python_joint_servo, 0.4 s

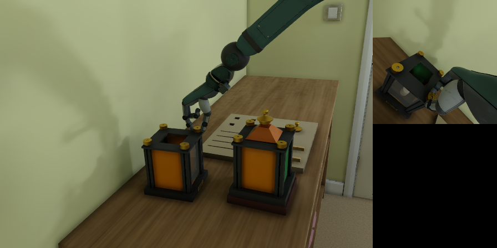R joints 42 43 89 11 0, 559 -431 953, 0 1 -100, 74 -67 0, 9, tips 14 29 125, 16 61 125, 7 44 69. Torso joints 662. Base. Camera 910 433 1353, -32 -87 -38, -93 37 -6
arm.servo_j([0.735, 0.743, 1.556, 0.199, 0.006])
arm.gripper.move(0.009)
arm.move_thumb(0.014, 0.029, 0.125)
arm.move_index(0.016, 0.061, 0.125)
arm.move_middle(0.007, 0.044, 0.069)
torso.move(0.662)
base.move(0.000, 0.000, 0.000)

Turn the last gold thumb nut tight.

arm.servo_j([0.736, 0.742, 1.557, 0.201, 0.006])
arm.gripper.move(0.016)
arm.move_thumb(0.015, 0.025, 0.124)
arm.move_index(0.016, 0.066, 0.124)
